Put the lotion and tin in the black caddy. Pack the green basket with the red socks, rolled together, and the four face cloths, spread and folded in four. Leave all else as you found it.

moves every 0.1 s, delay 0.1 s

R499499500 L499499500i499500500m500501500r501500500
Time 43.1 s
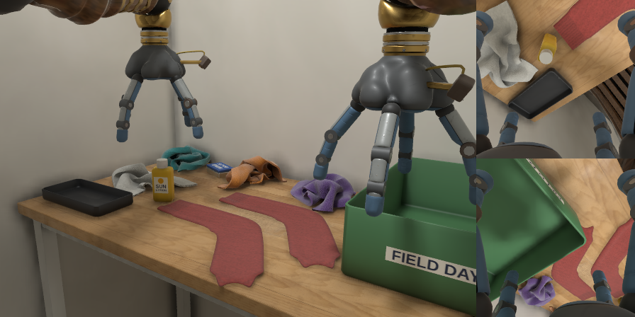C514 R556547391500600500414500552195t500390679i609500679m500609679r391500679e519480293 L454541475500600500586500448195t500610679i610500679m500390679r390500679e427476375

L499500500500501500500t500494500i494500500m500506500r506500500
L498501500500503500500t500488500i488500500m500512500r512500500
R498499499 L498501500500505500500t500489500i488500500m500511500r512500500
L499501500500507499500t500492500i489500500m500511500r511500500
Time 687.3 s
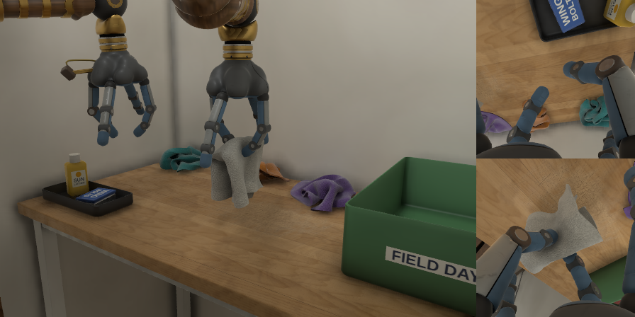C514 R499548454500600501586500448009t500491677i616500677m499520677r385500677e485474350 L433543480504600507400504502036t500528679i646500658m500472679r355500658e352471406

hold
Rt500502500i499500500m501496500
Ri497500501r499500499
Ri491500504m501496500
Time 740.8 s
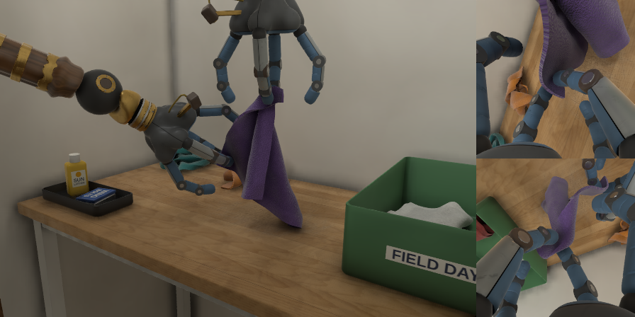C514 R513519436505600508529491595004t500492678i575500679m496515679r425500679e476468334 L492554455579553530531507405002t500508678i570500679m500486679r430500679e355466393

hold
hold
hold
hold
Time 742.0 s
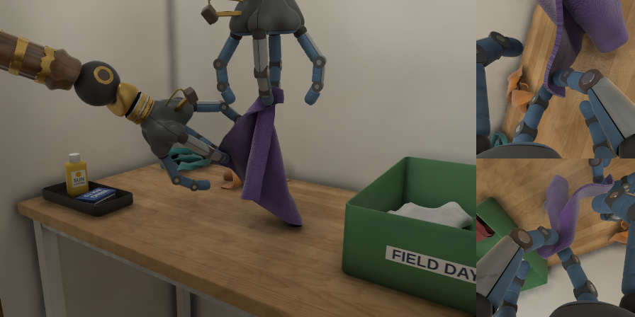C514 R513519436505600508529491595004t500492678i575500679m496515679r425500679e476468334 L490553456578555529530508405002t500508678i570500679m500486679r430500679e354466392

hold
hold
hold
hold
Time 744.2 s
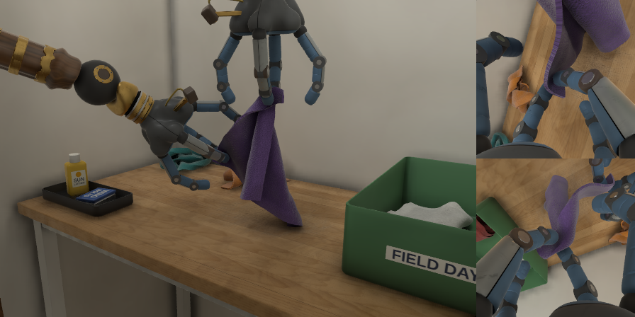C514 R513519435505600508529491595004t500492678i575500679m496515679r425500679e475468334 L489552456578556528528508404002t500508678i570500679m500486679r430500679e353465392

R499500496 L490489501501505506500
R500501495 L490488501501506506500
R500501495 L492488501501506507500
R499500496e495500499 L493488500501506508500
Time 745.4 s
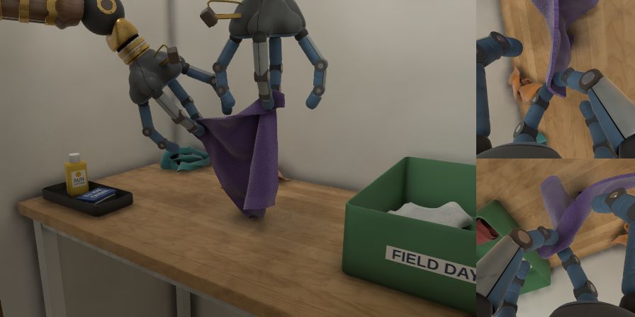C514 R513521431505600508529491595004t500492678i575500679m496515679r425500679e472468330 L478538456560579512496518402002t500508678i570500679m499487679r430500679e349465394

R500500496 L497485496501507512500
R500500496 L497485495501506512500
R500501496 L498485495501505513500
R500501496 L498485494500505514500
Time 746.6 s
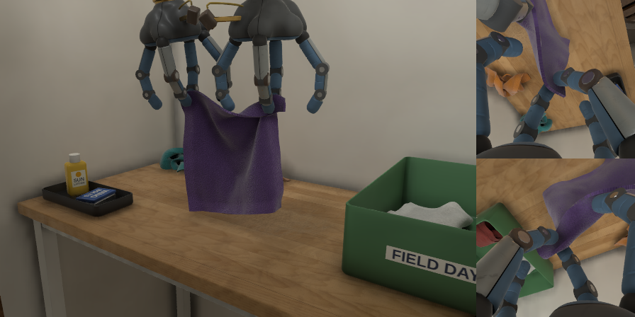C514 R513522428505600508529491595004t500492678i575500679m496515679r425500679e470468327 L474522451515599504470509405002t500509678i570500679m498487679r430500679e372468401

L499499499
hold
hold
hold
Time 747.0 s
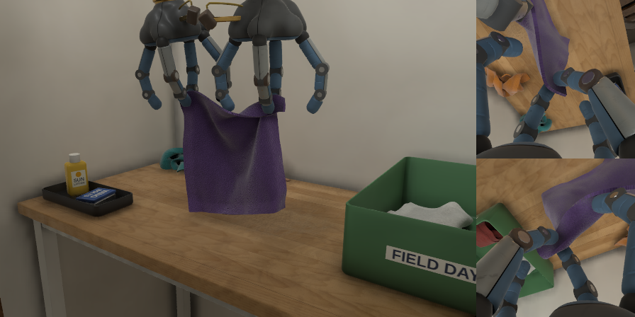C514 R513522428505600508529491595004t500492678i575500679m496515679r425500679e470468327 L474522451515599504470508405002t500509678i570500679m498487679r430500679e372468401

hold
hold
hold
R499500497 L499500496
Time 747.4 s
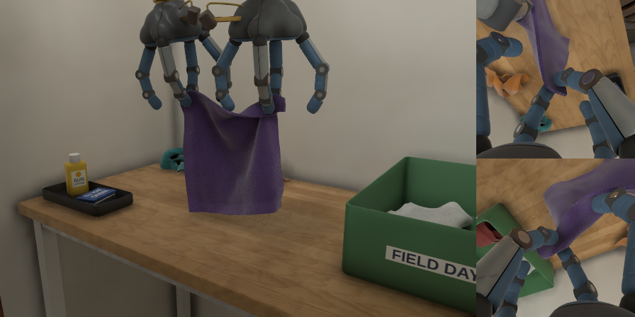C514 R513522428505600508529491595004t500492678i575500679m496515679r425500679e470468327 L474522451515599504470508405002t500509678i570500679m498487679r430500679e372468401

R499502493500502500500 L499500493
R500504489500503501500 L499500491
R500505487500502501500 L498500488499499501500
R500506484500502500500 L498501485
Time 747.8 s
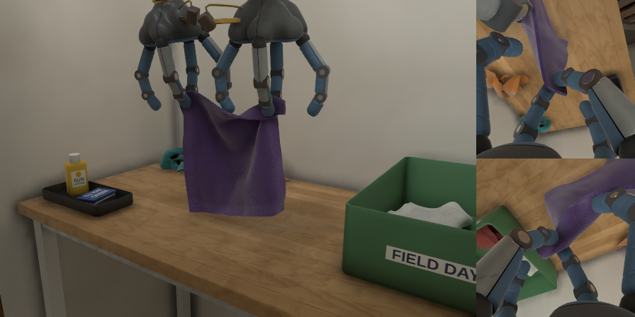C514 R513523426504600507531492595004t500492678i575500679m496515679r425500679e468467325 L474522449515599504470508405002t500509678i570500679m498487679r430500679e371468401

R500506481500503500500 L499501484499500500500
R501506481500503500500 L498501484
R500507482500502500500 L498501484499500501500
R500507483499502500500 L499502484
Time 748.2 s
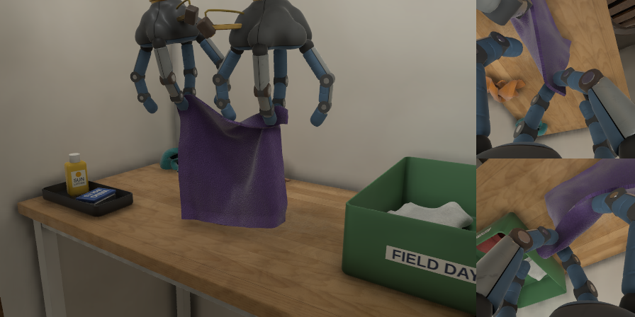C514 R514526418504600507535492593004t500492678i575500679m497515679r425500679e464466320 L473523442514599503471507405002t500509678i570500679m499487679r430500679e368468400

R501507483499503500500 L499502484499501500500
R501506484500503500500 L498501485499501500500
R499505485500502500500 L498500487499500501500e496500503
R499504488500502500500 L499500490
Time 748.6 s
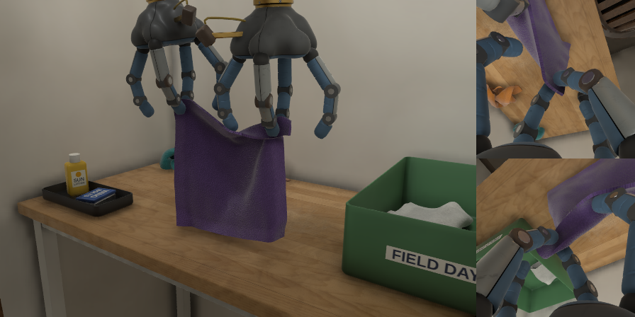C514 R514529410504600507539492592004t500492678i575500679m497515679r425500679e460464315 L473524435513599502470505405002t500509678i570500679m499487679r430500679e366468399

R500503492499503500500 L499500493499500500500
R500501496 L499500497
hold
R499500499
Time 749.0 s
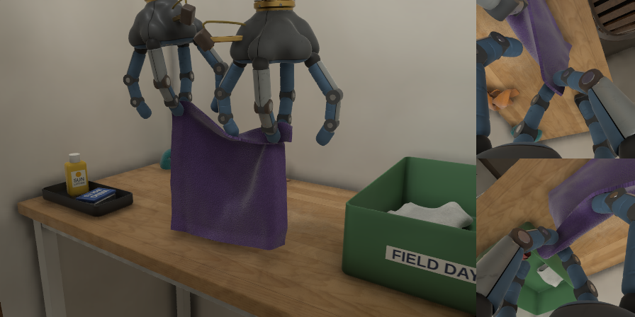C514 R514531407504600506542493590004t500492678i575500679m497515679r425500679e458464314 L473524432513599501471504405002t500509678i570500679m499487679r430500679e366468400

hold
hold
hold
hold
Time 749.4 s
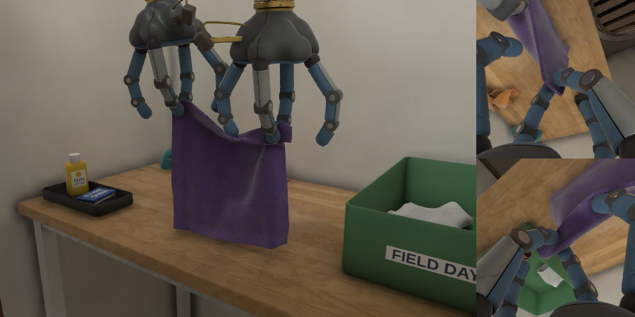C514 R514531407504600506542493590004t500492678i575500679m497515679r425500679e458464313 L473524432513599500471504405002t500509678i570500679m499487679r430500679e366468400

hold
hold
hold
hold
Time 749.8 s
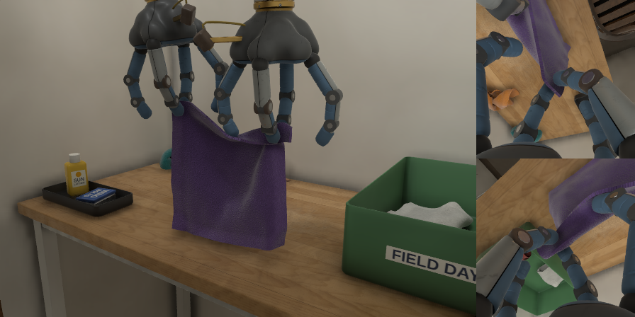C514 R514531407504600506542493590004t500492678i575500679m497515679r425500679e458464313 L473524432513599500471504405002t500509678i570500679m499487679r430500679e366468400

L498499499
hold
hold
hold
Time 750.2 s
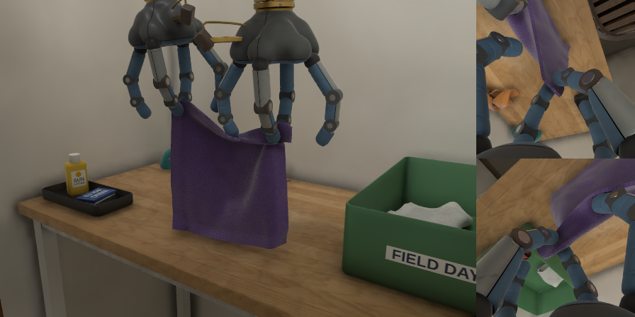C514 R514531407504600506542493590004t500492678i575500679m497515679r425500679e458464313 L472524432513599500471504405002t500509678i570500679m499487679r430500679e365468400

hold
hold
hold
hold
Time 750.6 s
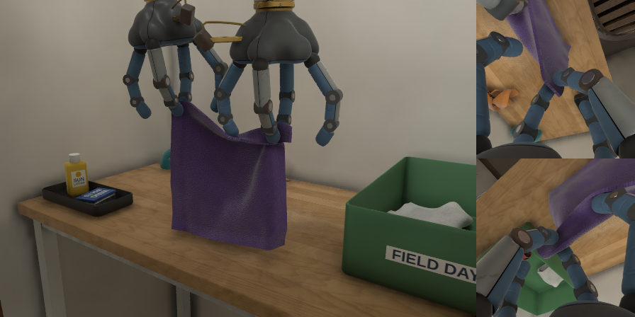C514 R514531407504600506542493590004t500492678i575500679m497515679r425500679e458464313 L472524432513599500471504405002t500509678i570500679m499487679r430500679e365468400

hold
hold
hold
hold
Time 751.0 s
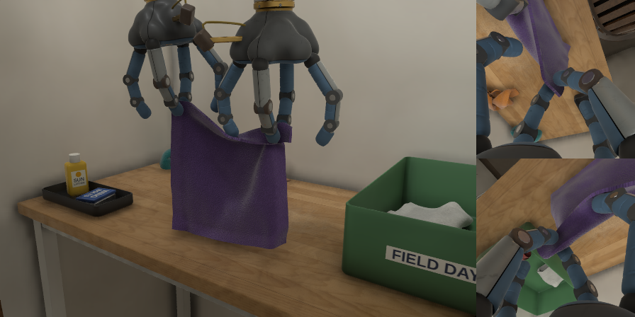C514 R514531407504600506542493590004t500492678i575500679m497515679r425500679e458464313 L472524432513599500471504405002t500509678i570500679m499487679r430500679e365468400

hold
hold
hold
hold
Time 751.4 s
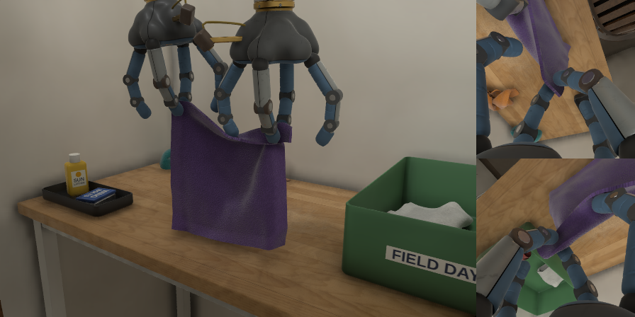C514 R514531407504600506542493590004t500492678i575500679m497515679r425500679e458464313 L472524432513599500471504405002t500509678i570500679m499487679r430500679e365468400

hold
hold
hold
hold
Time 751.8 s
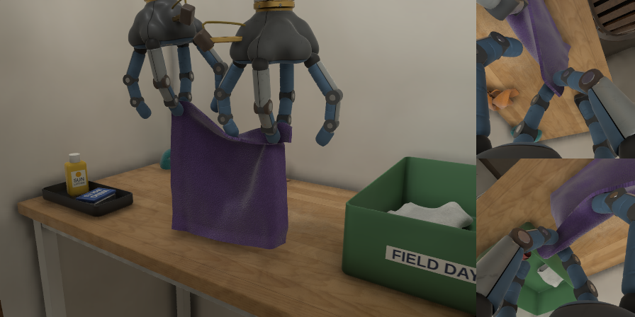C514 R514531407504600506542493590004t500492678i575500679m497515679r425500679e458464313 L472524432513599500471504405002t500509678i570500679m499487679r430500679e365468400

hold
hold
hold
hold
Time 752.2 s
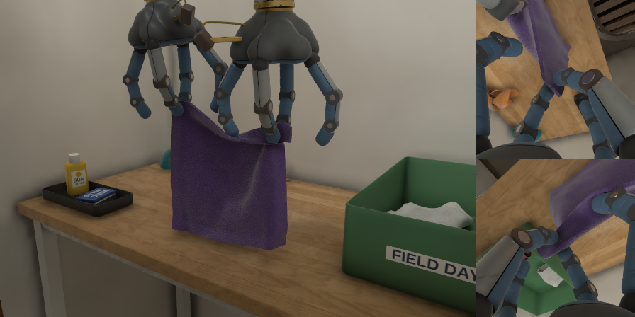C514 R514531407504600506542493590004t500492678i575500679m497515679r425500679e458464313 L472524432513599500471504405002t500509678i570500679m499487679r430500679e365468400

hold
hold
R499503501 L499503502
R498507503499500501500 L498507504499500501500
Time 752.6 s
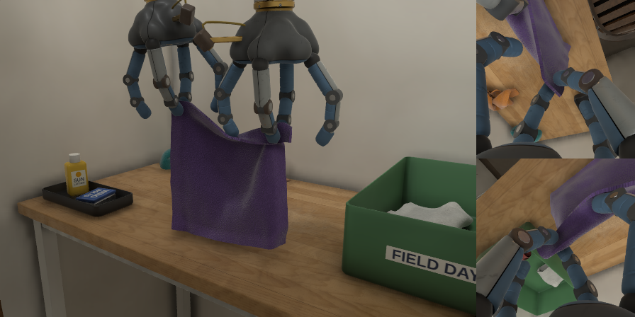C514 R514531407504600506542493590004t500492678i575500679m497515679r425500679e458464313 L472524432513599500471504405002t500509678i570500679m499487679r430500679e365468400

R497510506498500502500 L497510507498500501500
R497511510498500502500 L498512511497500501500
R498512513497500502500 L500513515497500502500
R500512515496499502500 L501513518497500502500
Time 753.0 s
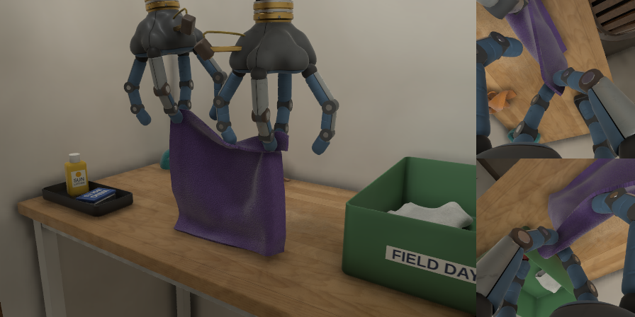C514 R513535410501600503543496590004t500492678i575500679m497515679r425500679e461465317 L472528436511599497471501404002t500509678i570500679m499487679r430500679e367468400

R502513515497499502500 L503514517497500502500
R503515514498500501500 L505515516497500501500
R503515513498500501500 L505516516498500501500
R503515513498500501500 L505516515499500501500
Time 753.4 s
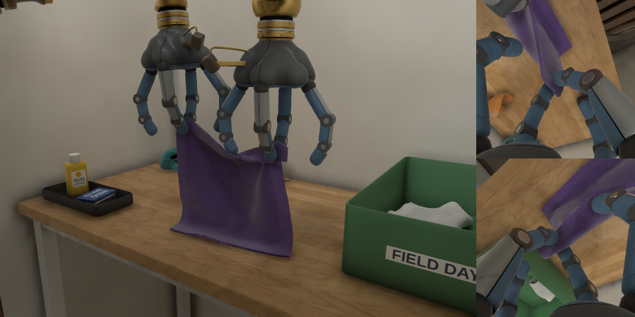C514 R514542417499600498542502591004t500492678i575500679m497515679r425500679e468467325 L473535444508599492471495405002t500509678i570500679m499487679r430500679e375469402

R504515513498500501500 L505516515499500501500
R505516513498500502500 L505517516498500501500
R505516514 L506517516498500501500
R505515514499500501500 L506516516498500501500m501508496
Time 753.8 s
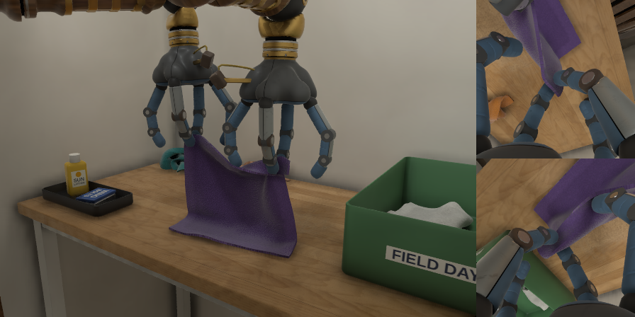C514 R516548422497600494542506591004t500491678i575500679m497515679r425500679e474468333 L476542450506599490470492405002t500509678i570500679m499487679r430500679e383469404

R505514513498500501500 L506516515499500501500
R506514512t500505497 L508516514499500501500
R507514512499500501500 L509516514
R507514513 L508516514499499501500
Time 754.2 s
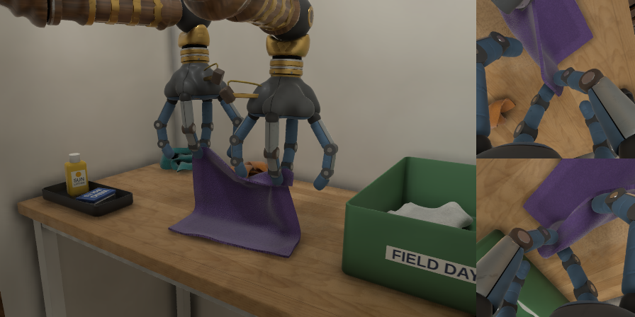C514 R519557429495599491542510590004t500491678i575500679m497515679r425500679e481469341 L479551458504599486470487405002t500509678i570500679m499487679r430500679e393468407

R507515513499500501500 L508516515
R507515513 L509516515500500500500
R508514513 L508516515499500500500
R508514513499500501500 L508516515
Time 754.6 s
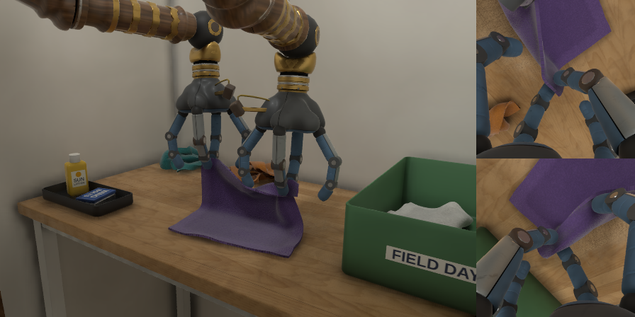C514 R522564435493599489542513590004t500491678i575500679m497515679r425500679e488468349 L484559465503599484471485405002t500509678i570500679m499487679r430500679e403465412

R508513513 L509516514500500500500
R508512513 L509515514
R508513512 L509515514501500500500
R508512512 L509516513
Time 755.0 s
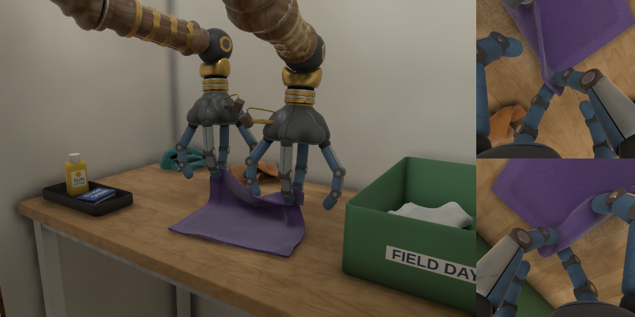C514 R526570441492599488542515590004t500491678i575500679m497515679r425500679e495466358 L488567472502598482471483406002t500509678i570500679m499487679r430500679e413462418

R507511510502499499500 L508515512502500499500
R506510508 L506513510503500499500
R504508505502500499500 L504511506503500499500
R503505504503500498500 L503507504
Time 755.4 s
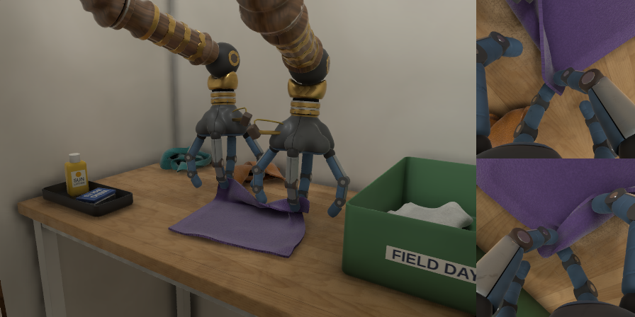C514 R529576446493599489541513590004t500491678i575500679m497515679r425500679e499464365 L492574477502599483471485406002t500509678i570500679m499487679r430500679e422457425

R501502501 L501503501501500499500
hold
L498499499
hold
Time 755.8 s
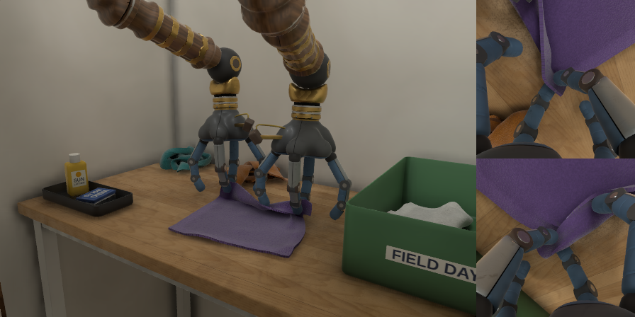C514 R531578448494599491542510590004t500491678i575500679m497515679r425500679e499464366 L493577479503599485471487405002t500509678i570500679m499487679r430500679e424456427

hold
hold
hold
R498497499 L498496498
R498494498 L497492495501500499500
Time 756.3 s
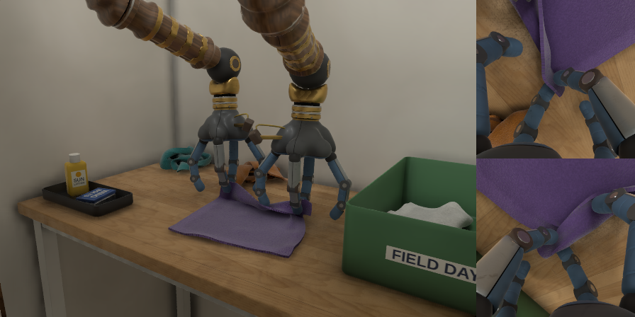C514 R531578448495599491542510590004t500491678i575500679m497515679r425500679e499464366 L493577479503599485471487405002t500509678i570500679m499487679r430500679e423456427

R498491497501500499500 L495487493
R497488496502500499500 L492483491501500499500
R496487495 L492481489502500499500
R496486494501500499500 L492481488
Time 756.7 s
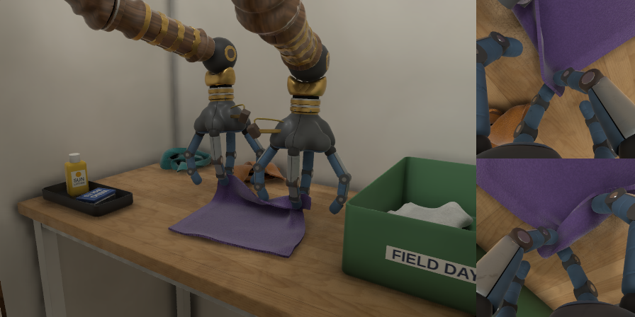C514 R530574446495600493542508591004t500491678i575500679m497515679r425500679e497465362 L491570476505599488471489405002t500509678i570500679m499487679r430500679e417460421

R495488493502500499500 L491483486501500499500
R495491491503500498500 L490486485502500498500
R494492488503500498500 L489490482503500498500
R492493486503500498500 L488492480503500498500
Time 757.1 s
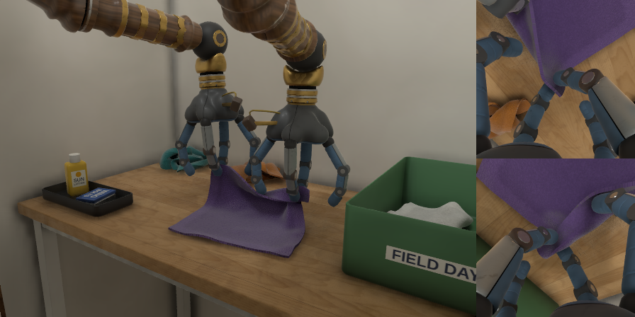C514 R528569443498600497542504591004t500492678i575500679m497515679r425500679e492467355 L488563470507599491471494405002t500509678i570500679m499487679r430500679e406465413

R492494486504500497500 L487493479504500498500
R492496486504500497500 L488494479504500498500
R492498486 L488498479503500498500
R493500486501500499500 L489501480502500497500
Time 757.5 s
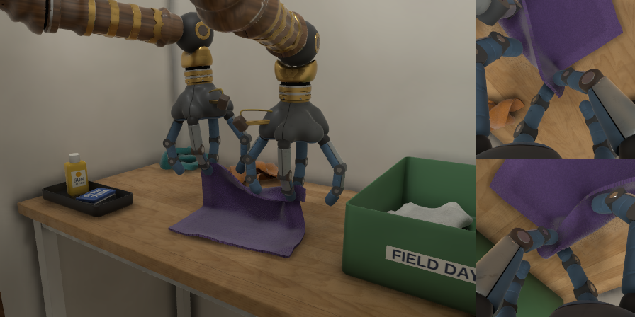C514 R526567438501600502542498591004t500492678i575500679m497515679r425500679e484469345 L483560462510599497471500404002t500509678i570500679m499487679r430500679e392468407

R493502486501500499500 L489504480503500497500
R493503486 L488506479503500498500
R493505485 L489507478502500499500
R493506486499500501500 L489508480502500498500
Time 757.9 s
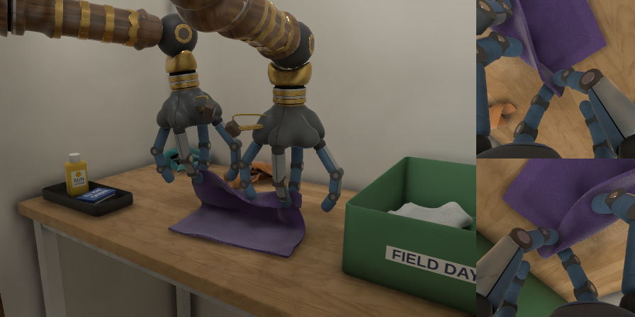C514 R523568431502600503542496591004t500492678i575500679m497515679r425500679e479469339 L478563452513599502471505404002t500509678i570500679m499487679r430500679e380469403

R493507487498500501500 L491510482502501498500
R494508488497500501500 L491512483502500499500
R494509489496500502500 L492513485502500499500e488499501
R495508491496500502500 L493512487
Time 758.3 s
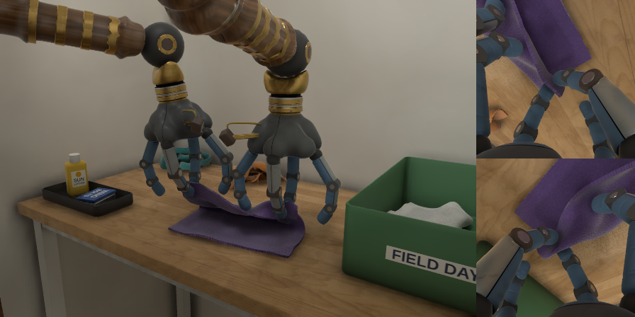C514 R520572425500600500542500591004t500492678i575500679m497515679r425500679e477469336 L474567444515599505471509405002t500509678i570500679m499487679r430500679e373469401

R496506493497500502500 L495509490501500499500
R497504495498500502500 L497506493
L498503496
hold
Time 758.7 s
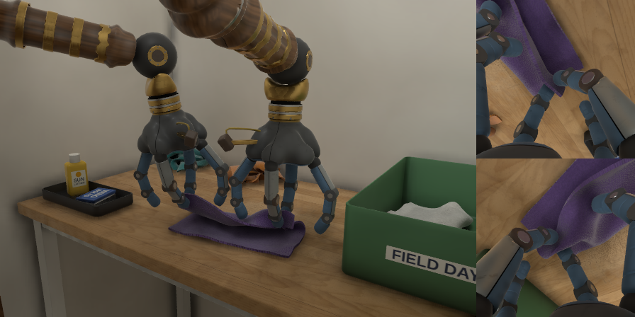C514 R518574423497600496542505591004t500491678i575500679m497515679r425500679e478469337 L473571440516599506471511405002t500509678i570500679m499487679r430500679e369468401

R500499499
hold
R499500499
R499501498 L499501498
R499502498499500500500 L498503497
R499503497498500501500 L498504496501500499500
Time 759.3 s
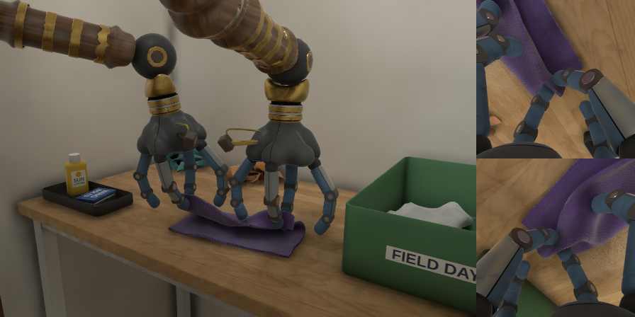C514 R518575422497600496542505591004t500491678i575500679m497515679r425500679e478469337 L472572440516599506471511405002t500509678i570500679m499487679r430500679e369468401

R498504497498500501500 L497506495
R498505496498500501500 L496508494
R498506495498500502500 L496509494
R499506496499500501500 L497509496
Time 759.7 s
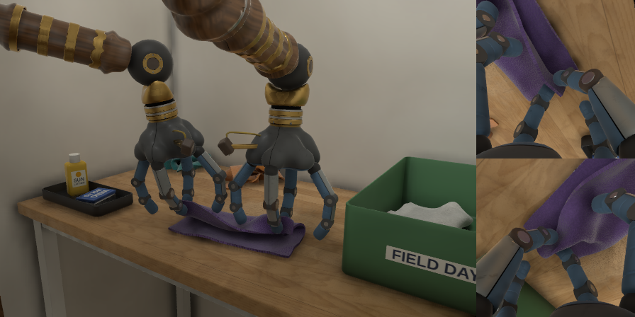C514 R518576421496600493542508590004t500491678i575500679m497515679r425500679e479469339 L472574439517598507471512405002t500509678i570500679m499487679r430500679e368468401

R499506499502500499500 L498508498
R500505500504500497500 L500507500
R500504500504500497500 L500506501
R500503500504500498500 L500504501
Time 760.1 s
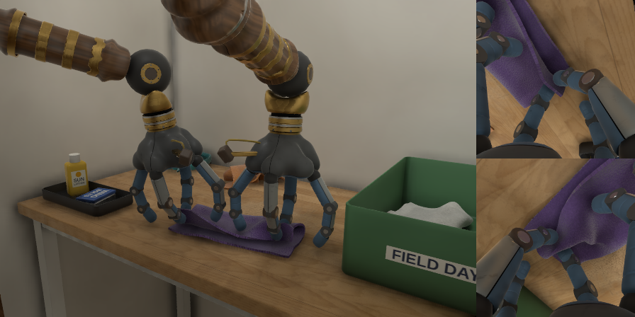C514 R518580421496600494542507591004t500491678i575500679m497515679r425500679e479469338 L471579438517598507471512405002t500509678i570500679m499487679r430500679e369468401

R500502501503500498500 L500503500
R500501501 L500501500499500500500
R499500500501500499500
R499500499 L500500499500500500500
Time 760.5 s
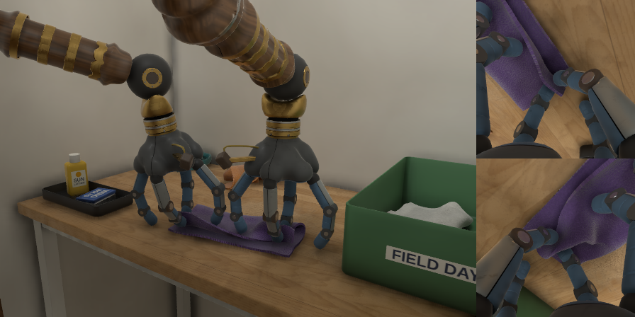C514 R518581421499600498542502591004t500492678i575500679m497515679r425500679e477469337 L471580438516598506471511405002t500509678i570500679m499487679r430500679e370468401

hold
hold
hold
Rt500493502m503503500 L499500500
hold
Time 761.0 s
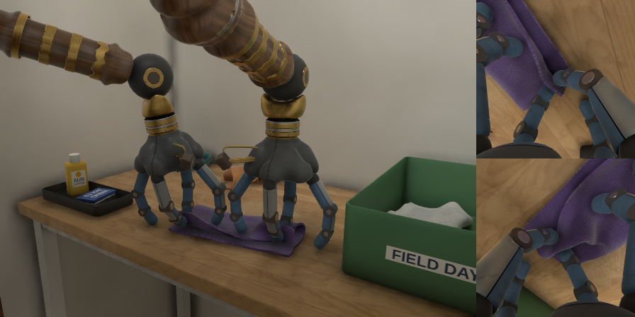C514 R518581421499600499542501591004t500492678i575500679m497515679r425500679e477469336 L471580438516598506471511405002t500509678i570500679m499487679r430500679e370468401

Rt500493502m503502500
Rt500493501
Rt500493501
Rt500493501
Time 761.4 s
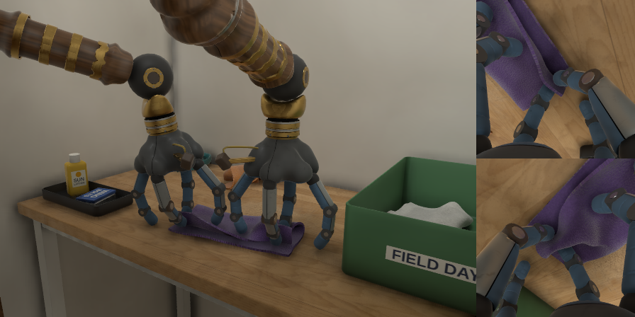C514 R518581421499600499542501591014t500483680i575500679m500517679r425500679e477469336 L471580438516598506471511405002t500509678i570500679m499487679r430500679e370468401

Rt500494500
Rt500495500
Rt500495499
Rt500495499
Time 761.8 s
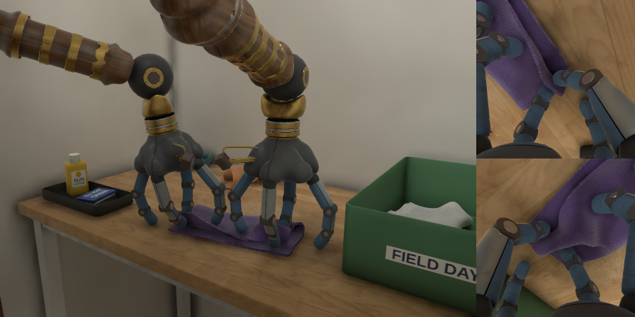C514 R518581421499600499542501591023t500475681i575500679m500517679r425500679e477469336 L471580438516598506471511405002t500509678i570500679m499487679r430500679e370468401

Rt500495499
Rt500495499
Rt500495499 Lt500507502m501496501
Rt500495498
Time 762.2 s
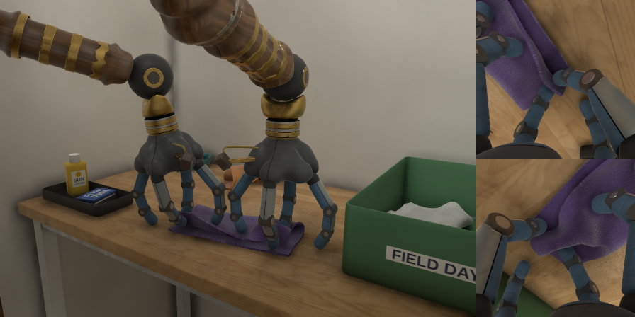C514 R518581421499600499542501591029t500468679i575500679m500517679r425500679e477469336 L471580438516598506471511405002t500509678i570500679m499487679r430500679e370468401

Rt500494499 Lt500507502
Rt500493500 Lt500507501m501497500
Lt500507502
Rt500497501 Lt500507501
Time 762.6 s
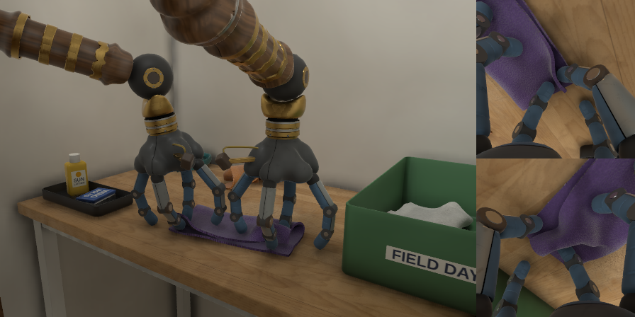C514 R518581421499600499542501591036t500461678i575500679m500517679r425500679e477469336 L471580438516598506471511405014t500517680i570500679m500483680r430500679e370468401

Lt500507501m500500499
Lt500506500
Lt500505499
Lt500505499
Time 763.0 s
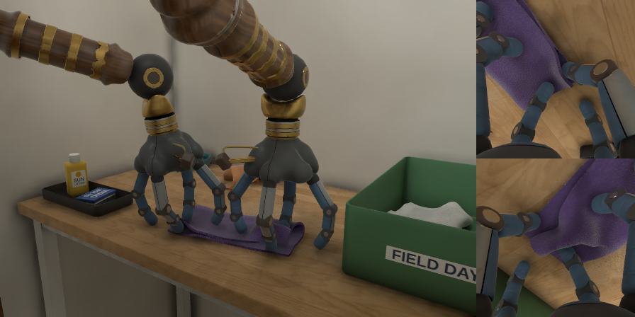C514 R518581421499600499542501591039t500458679i575500679m500517679r425500679e477469336 L471580438516598506471511405024t500526681i570500679m500483679r430500679e370468401

Lt500505499r501500500
Lt500505499
Lt500505498
Lt500505498
